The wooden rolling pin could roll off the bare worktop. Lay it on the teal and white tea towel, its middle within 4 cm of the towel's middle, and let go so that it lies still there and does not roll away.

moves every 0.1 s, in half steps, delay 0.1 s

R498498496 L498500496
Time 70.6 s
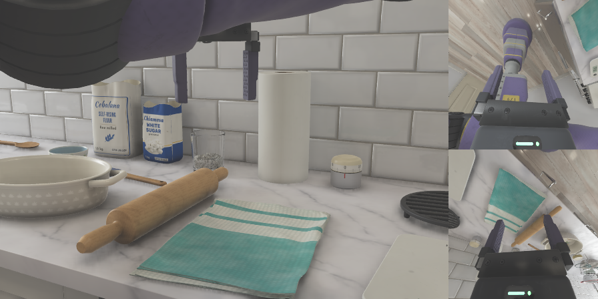C513 R498515381500600500404500471068e531481338 L434502360500600500596500530068e383464337

R492502506504488498500
R482508522508468498500 L498498496
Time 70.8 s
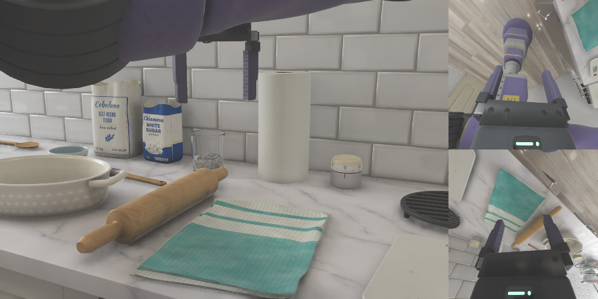C513 R498515381500600500405500469068e531481338 L434502360500600500596500530068e383464337

R471516536512448497500e481490529
R461522549514432493500
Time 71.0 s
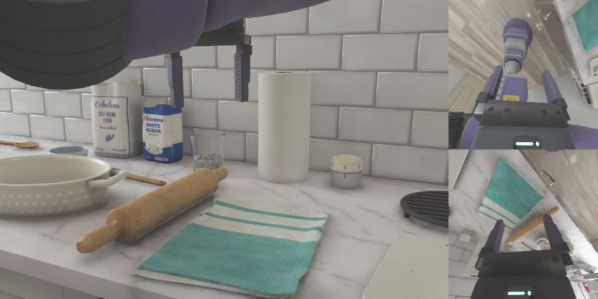C513 R496517385501600504411502455068e530480339 L434502360500600500596500530068e383464337

R454528557516418488500
R449532561519410484500
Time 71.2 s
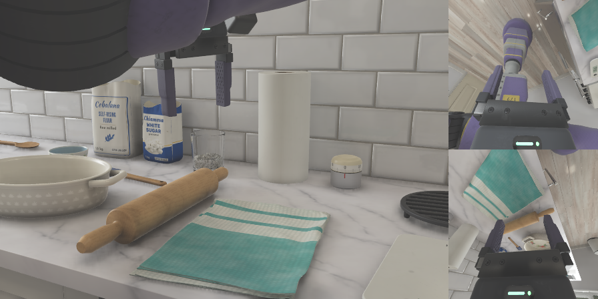C513 R491520391502600509426508433068e528479343 L434502360500600500596500530068e383464337

R449536561517408481500
R449540561515408475500
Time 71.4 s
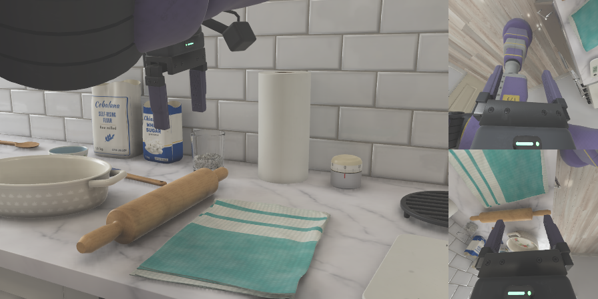C513 R486524398504598517454517413068e523477348 L434502360500600500596500530068e383464337

R449542560514408469500
R450544559512410465500
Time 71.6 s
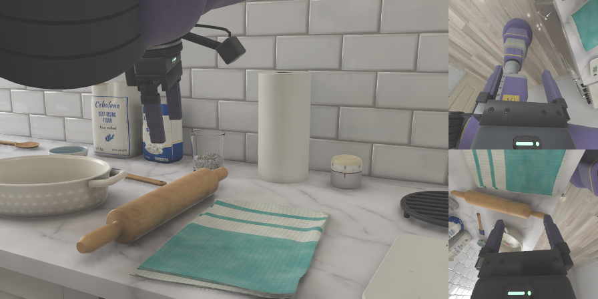C513 R480529406508597524489524404068e518476353 L434502360500600500596500530068e383464337

R454548557511410462500
R458552555506412457500
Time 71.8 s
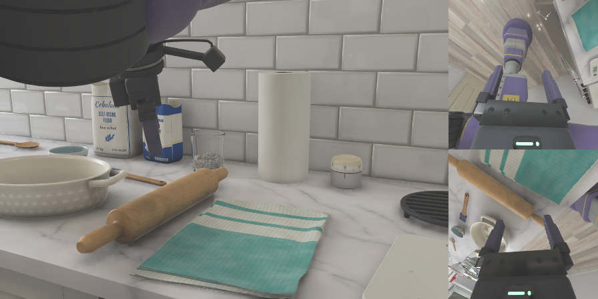C513 R475534412512595530525527407068e511477359 L434502360500600500596500530068e383464337

R464552550504420456500
R472552544502428457500
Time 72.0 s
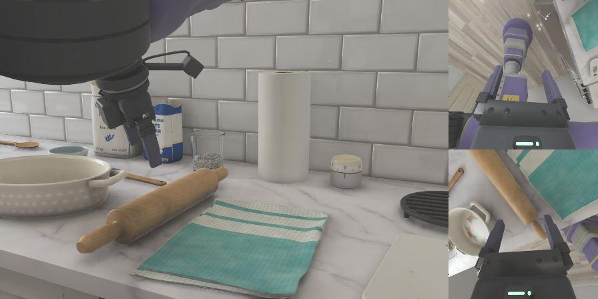C513 R471540419516592536557521421068e504479363 L434502360500600500596500530068e383464337

R484546536500440462500
R494538525499454470500
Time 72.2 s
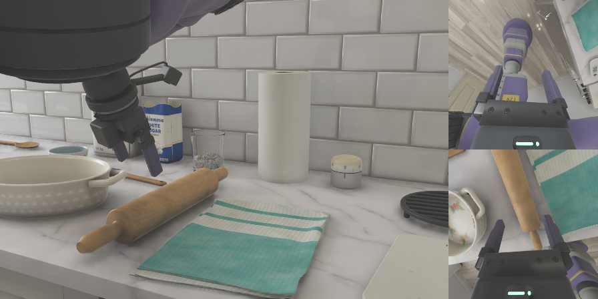C513 R468546424521589541578510438068e497482367 L434502360500600500596500530068e384464337

R501522513500470480500
R502508504
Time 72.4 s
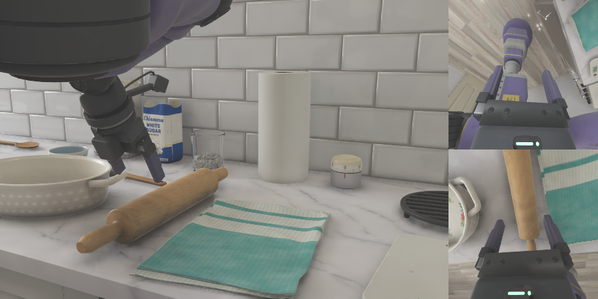C513 R468550427523587543587501451068e493484368 L434502360500600500596500530068e384464337

hold
hold
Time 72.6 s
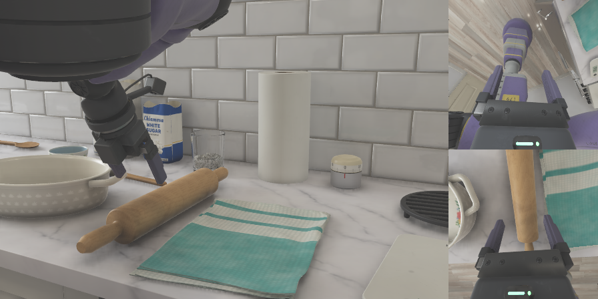C513 R468550427523587544588500453068e493485369 L434502360500600500596500530068e384464337

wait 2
R499496494
R500496491
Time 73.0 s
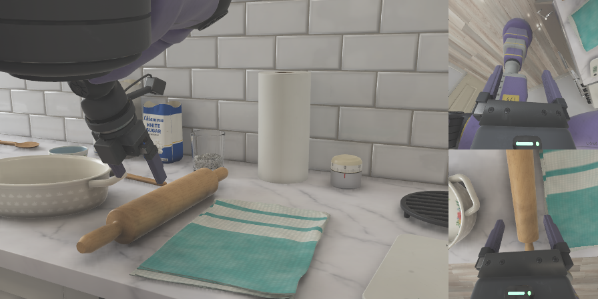C513 R468550427523587544588500453068e492485369 L434502360500600500596500530068e384464337

hold
hold
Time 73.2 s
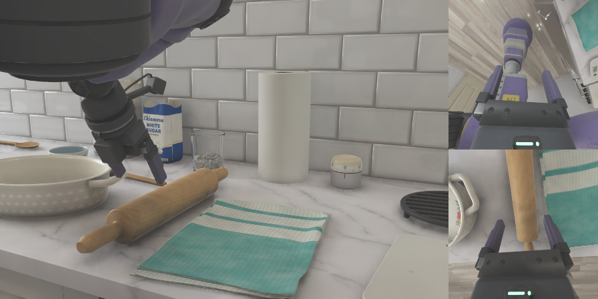C513 R468550427523587544588500453068e493485368 L434502360500600500596500530068e384464337

hold
R506522508
R514546520
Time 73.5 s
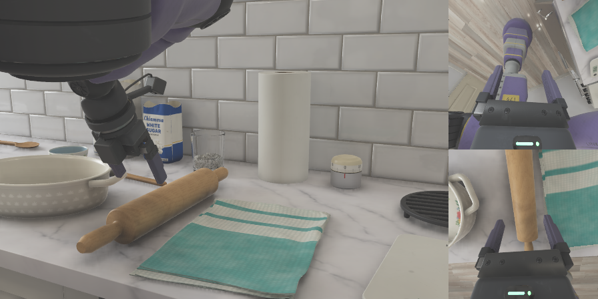C513 R468550427523587544588500453068e493485368 L434502360500600500596500530068e384464337

R519556526
R518556525
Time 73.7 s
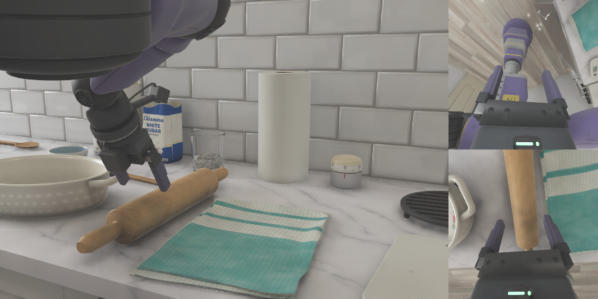C513 R470555429523587544588500453068e491489369 L434502360500600500596500530068e384464337

R513544518
R508530512
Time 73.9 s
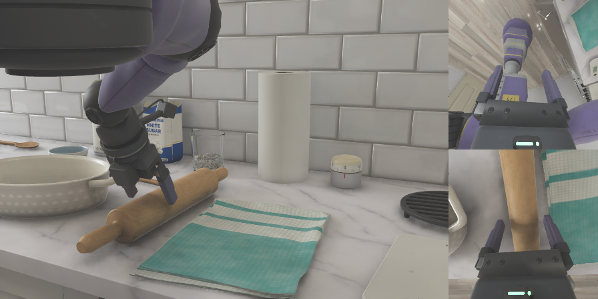C513 R472562433523587544588500453068e489494370 L434502360500600500596500530068e384464337

R504518505
R503510501
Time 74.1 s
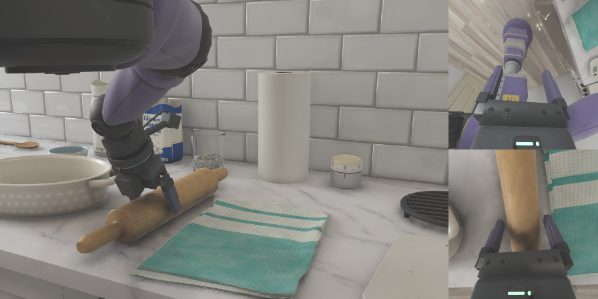C513 R473566435523587544588500453068e486498370 L434502360500600500596500530068e384464337

hold
hold
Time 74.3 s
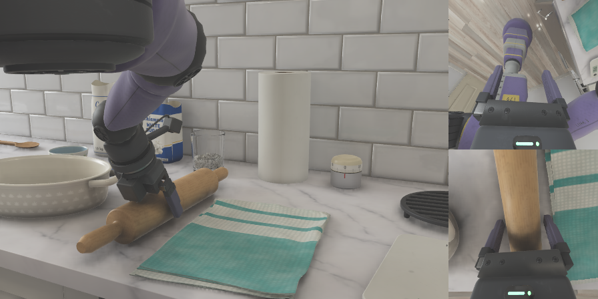C513 R474567435523587544588500453068e485500369 L434502360500600500596500530068e384464337

hold
R501498493502500499460
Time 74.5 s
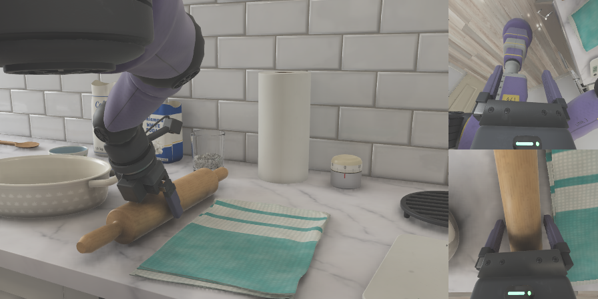C513 R473567436523587544588500453068e485500369 L434502360500600500596500530068e384464337

R501498493500500500460
R499498494500500500460
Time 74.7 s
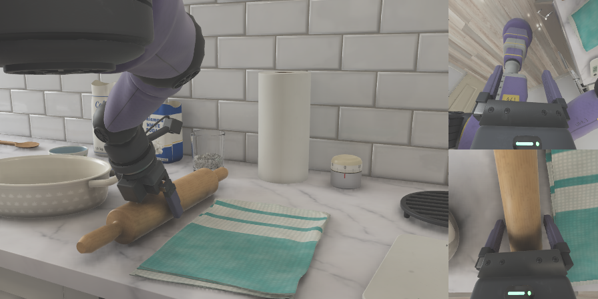C513 R474567436523587544588500453068e485500369 L434502360500600500596500530068e384464337

R499498494502498499460
R499496494502498499460
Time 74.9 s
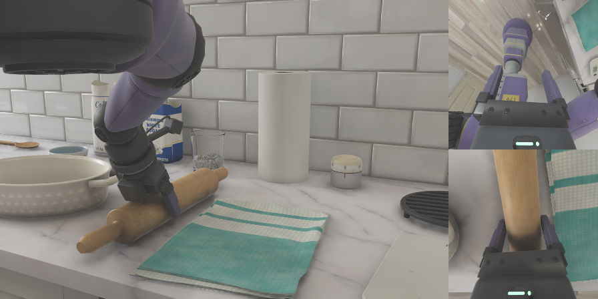C513 R474567436523587544588500453055e485500369 L434502360500600500596500530068e384464337

R499496494502500499490
R499488494502500499490
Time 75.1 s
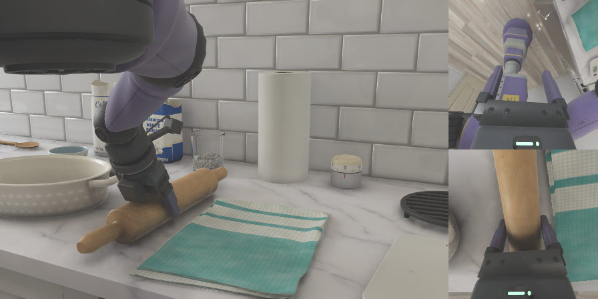C513 R474567436523587544588500453055e486500369 L434502360500600500596500530068e384464337

R499474494502500499490
R503454492
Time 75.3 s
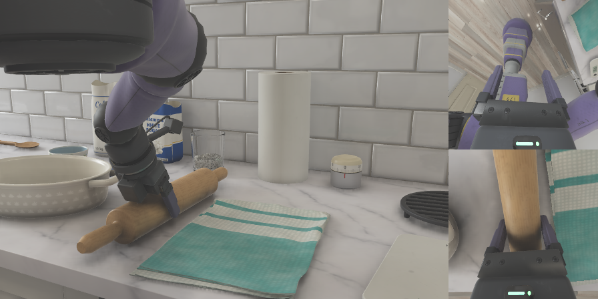C513 R474567435523587544588500453055e486499369 L434502360500600500596500530068e384464337

R507438488
R507442486
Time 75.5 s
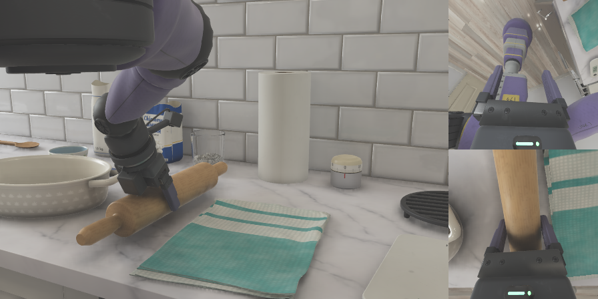C513 R474563435523587544588500453055e488496369 L434502360500600500596500530068e383464337

R504468489
hold
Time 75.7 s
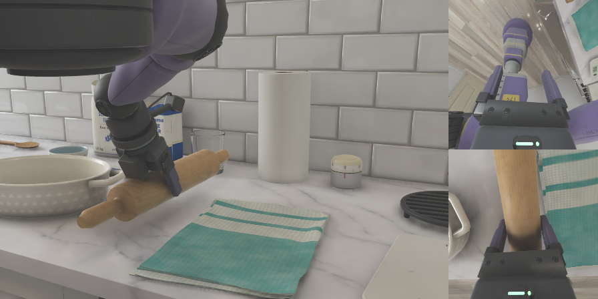C513 R475557434523587544588500453055e492492369 L434502360500600500596500530068e383464337

hold
R498494496
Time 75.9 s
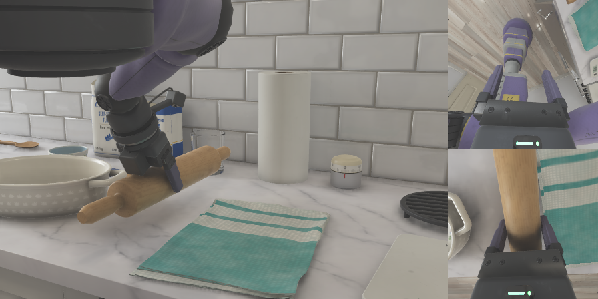C513 R475556434523587544588500453055e492492369 L434502360500600500596500530068e383464337

R510492484
R531490468
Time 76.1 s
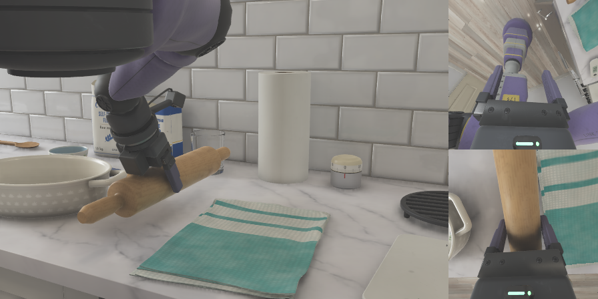C513 R475556434523587544588500453055e492492369 L434502360500600500596500530068e383464337

R552490451
R569492439501500497500
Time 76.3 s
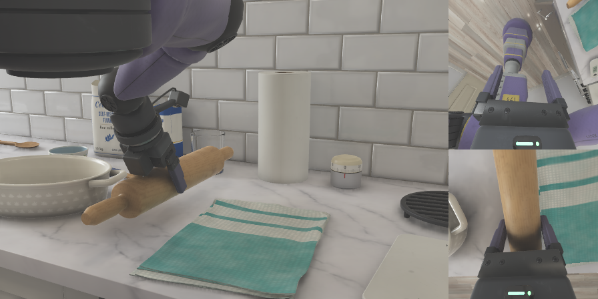C513 R478556431523587544588500453055e497490368 L434502360500600500596500530068e383464337

R576498431e583508456
R577506428e584520447
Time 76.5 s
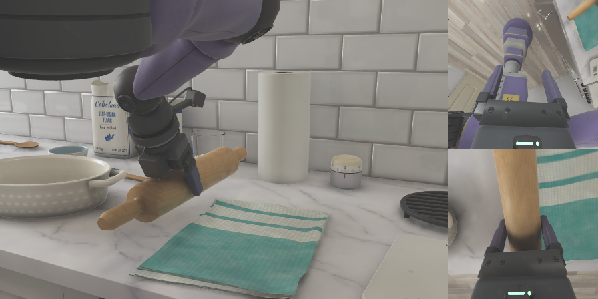C513 R486555425523586545589500454055e506488364 L434502360500600500596500530068e383464337

R571516435e566516449
R559526446
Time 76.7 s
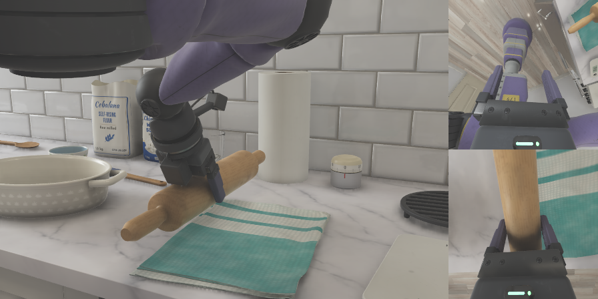C513 R494556418523586545589500454055e516490357 L434502360500600500596500530068e383464337

R541532461
R522530476
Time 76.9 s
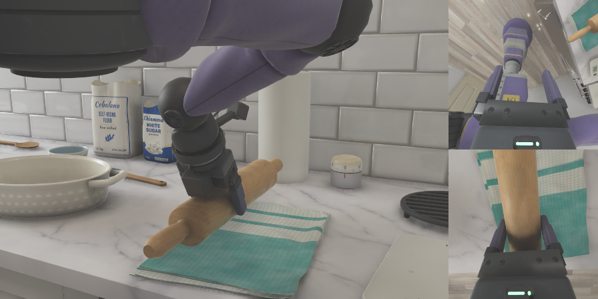C513 R501559412523586545589500454055e522492352 L434502360500600500596500530068e383464337

R509522487
R503514492e498514501
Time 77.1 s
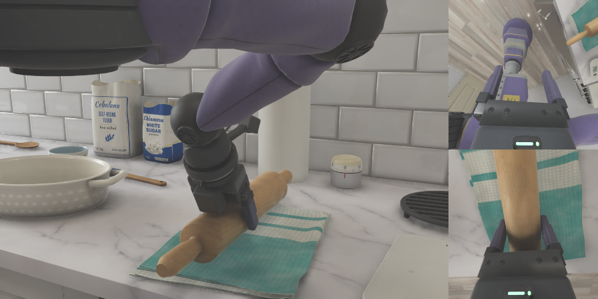C513 R504564410523587544589500454055e523493351 L434502360500600500596500530068e383464337

R501506493
R499502494
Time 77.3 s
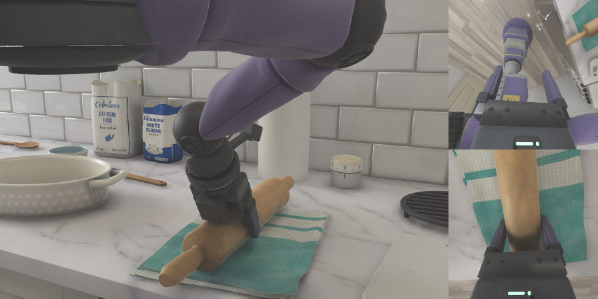C513 R504566409524587544589500453055e523494351 L434502360500600500596500530068e383464337

R498500496
hold
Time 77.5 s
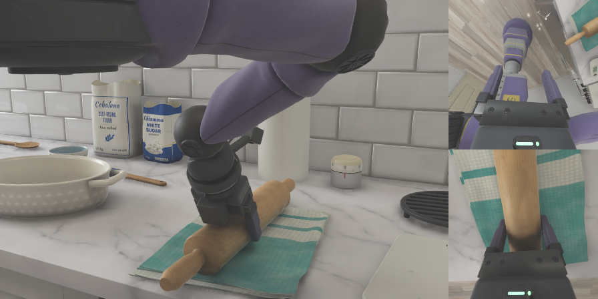C513 R504567409524587544588500453055e523495351 L434502360500600500596500530068e383464337

hold
R499500498502500499513
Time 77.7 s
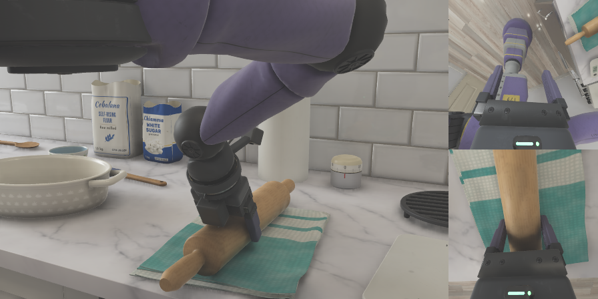C513 R504567409524587544588500453055e523495351 L434502360500600500596500530068e383464337

hold
hold
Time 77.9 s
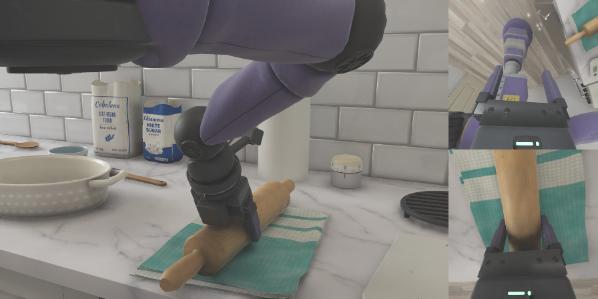C513 R504567409523587544588500453056e523495351 L434502360500600500596500530068e383464337

hold
R497496495
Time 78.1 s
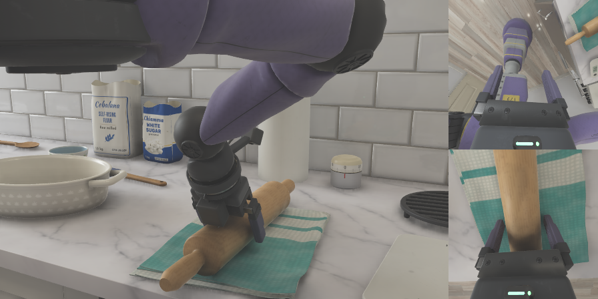C513 R504567409523587544588500453068e523495351 L434502360500600500596500530068e383464337

R494482487
R490462478
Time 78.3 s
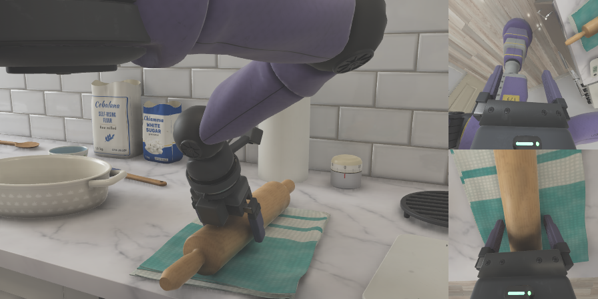C513 R504566409524587544588500453068e523495351 L434502360500600500596500530068e383464337

R486442469
R484428461
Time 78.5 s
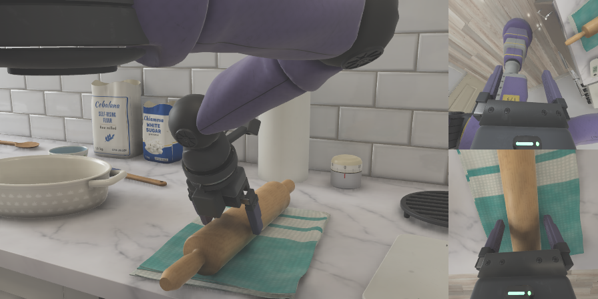C513 R503561406524586545589500453068e525494349 L434502360500600500596500530068e383464337

R488422461
R497424466
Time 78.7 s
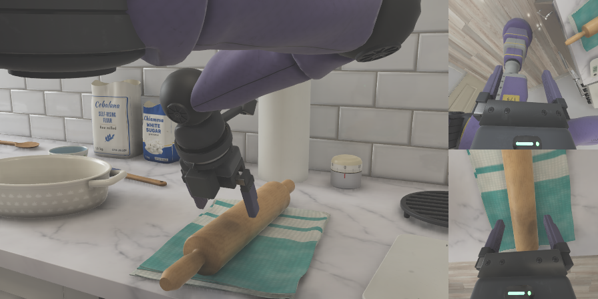C513 R501553402524586545589500453068e528492345 L434502360500600500596500530068e383464337

R520434477
R538448487
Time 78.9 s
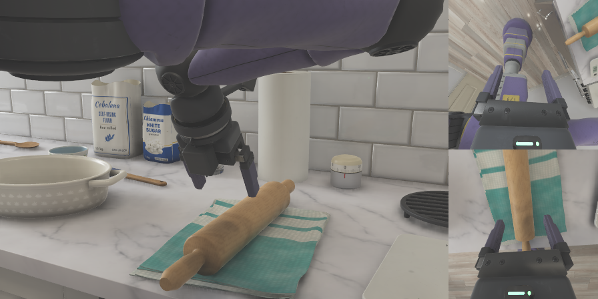C513 R502545399524586545589500454068e530491341 L434502360500600500596500530068e383464337

R530470493
hold
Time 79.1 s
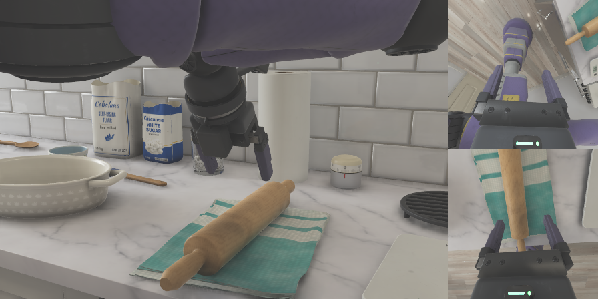C513 R506540398523586545589500454068e533491337 L434502360500600500596500530068e383464337

hold
hold
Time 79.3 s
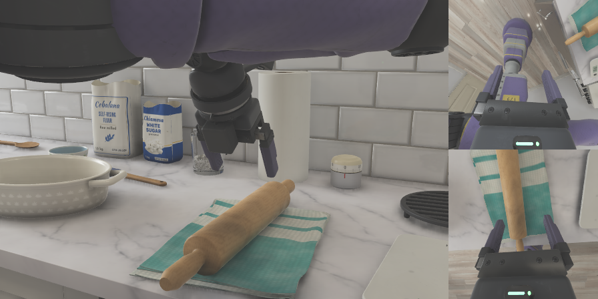C513 R507540398524586545588500453068e533491336 L434502360500600500596500530068e383464337

hold
hold
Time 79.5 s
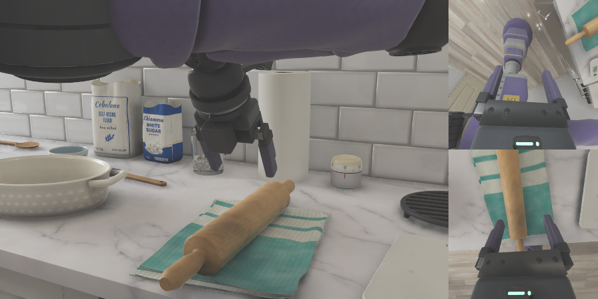C513 R507540398524586544588500453068e533491336 L434502360500600500596500530068e383464337

hold
hold
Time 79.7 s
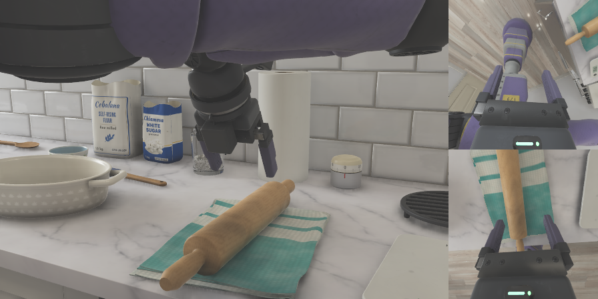C513 R507540398524586545588500453068e533491336 L434502360500600500596500530068e383464337

hold
hold
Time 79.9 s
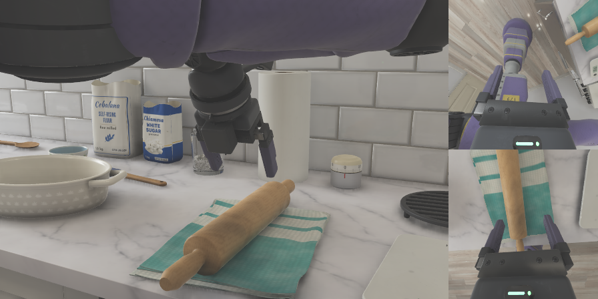C513 R507540398524586545588500453068e533491336 L434502360500600500596500530068e383464337

hold
hold
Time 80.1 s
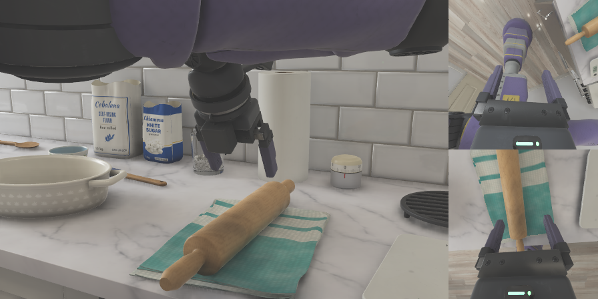C513 R507540398524586544588500453068e533491336 L434502360500600500596500530068e383464337

hold
hold
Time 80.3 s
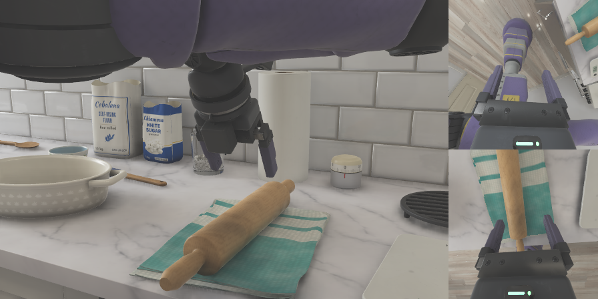C513 R507540398524586544588500453068e533491336 L434502360500600500596500530068e383464337

done
